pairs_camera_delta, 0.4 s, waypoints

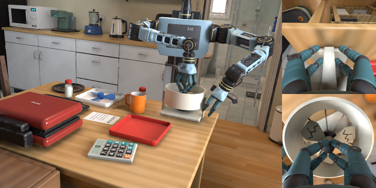R 221 -26 1311, -7 95 30, -71 -26 66, 2, tips 20 -7 129, 19 11 130, -19 7 128, -19 -12 130. L 332 78 1295, -46 78 43, -39 26 -89, 45, tips 19 31 131, 19 -30 131, -19 -21 131, -19 21 131. Base. Camera 498, 6 -95 -30

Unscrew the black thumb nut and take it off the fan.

R: position x=+0 y=+3 z=+0 rotation rx=-1.7 ry=+24.6 rz=+7.5 grip=+21 thumb thumb_x=-1 thumb_y=-13 thumb_z=+2 index index_x=+0 index_y=+7 index_z=+1 middle middle_x=+0 middle_y=+13 middle_z=+3 ring ring_x=+0 ring_y=-8 ring_z=+2 | L: position x=+0 y=+2 z=+0 rotation rx=+0.0 ry=+0.2 rz=-0.1 grip=+1 thumb thumb_x=+0 thumb_y=+0 thumb_z=+0 index index_x=+0 index_y=-1 index_z=+0 middle middle_x=+0 middle_y=+21 middle_z=-8 ring ring_x=+0 ring_y=-21 ring_z=-8 | base forward=+0 left=+0 turn_left=+0.0
